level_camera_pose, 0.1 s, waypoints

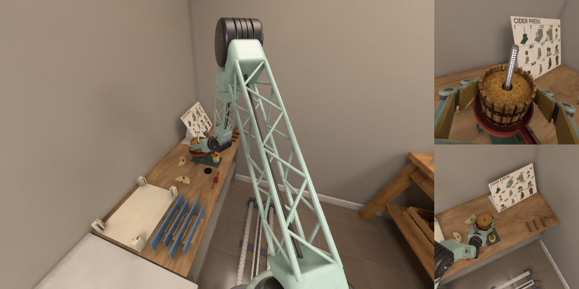R -137 636 897, -48 52 71, 82 -1 57, 125. Base. Head -20 36. Camera 1601, 0 58 81, 100 0 0
R466659474452552571582499557125 B500500500 E500500

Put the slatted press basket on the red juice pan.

R466659474452551571583499556115 E503501
